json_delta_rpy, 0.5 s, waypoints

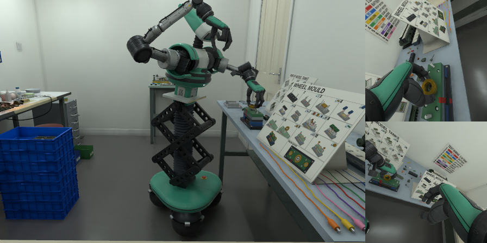R 334 -345 1202, 1 0 -100, 97 26 1, 24, tips 15 27 125, 23 66 126, 6 67 125, -10 40 66, -21 39 59. L 453 -87 911, 0 1 -100, -86 50 0, 41, tips 15 -13 124, 24 -68 126, 6 -69 125, -10 -42 56, -22 -42 51. Base. Camera 743 -1418 1164, -47 84 -26, 87 49 2

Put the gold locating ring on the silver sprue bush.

{"right": {"position": {"x": 0.0, "y": 0.4, "z": -0.1}, "thumb": {"thumb_x": 0.1, "thumb_y": -0.3, "thumb_z": 0.0}, "index": {"index_x": 0.0, "index_y": 0.1, "index_z": 0.0}, "middle": {"middle_x": 0.0, "middle_y": -0.8, "middle_z": 0.1}, "ring": {"ring_x": 0.0, "ring_y": 0.0, "ring_z": -0.2}, "little": {"little_x": 0.0, "little_y": -0.5, "little_z": -0.1}}, "left": {"position": {"x": 3.0, "y": -3.4, "z": -2.8}, "rotation": {"roll": -1.3, "pitch": 0.0, "yaw": 0.0}, "grip": 0.27, "thumb": {"thumb_x": 1.1, "thumb_y": -18.8, "thumb_z": -2.7}, "index": {"index_x": -1.3, "index_y": 10.4, "index_z": -2.4}, "middle": {"middle_x": 0.7, "middle_y": 7.2, "middle_z": -2.2}, "ring": {"ring_x": -0.2, "ring_y": -0.2, "ring_z": -0.3}, "little": {"little_x": 0.7, "little_y": 0.7, "little_z": 0.6}}, "base": {"forward": 0.1, "left": 0.0, "turn_left": 0.0}}
